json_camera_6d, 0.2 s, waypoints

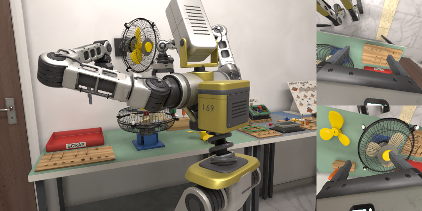R 30 -103 1191, 4 99 16, -76 13 -63, 110. L -216 -22 916, 4 99 15, -97 7 -25, 110. Base. Camera 407, -4 -99 -16
{"right": {"position": [0.030, -0.103, 1.191], "rotation": [0.644, 0.094, -0.759, -0.764, 0.129, -0.632], "gripper": 0.110}, "left": {"position": [-0.216, -0.022, 0.916], "rotation": [0.254, 0.139, -0.957, -0.967, 0.075, -0.245], "gripper": 0.110}, "base": [0.000, 0.000, 0.000]}

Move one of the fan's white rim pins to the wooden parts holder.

{"right": {"position": [0.031, -0.104, 1.190], "rotation": [0.644, 0.097, -0.759, -0.764, 0.129, -0.632], "gripper": 0.110}, "left": {"position": [-0.215, -0.023, 0.915], "rotation": [0.257, 0.147, -0.955, -0.966, 0.073, -0.248], "gripper": 0.110}, "base": [0.028, 0.000, -0.002]}
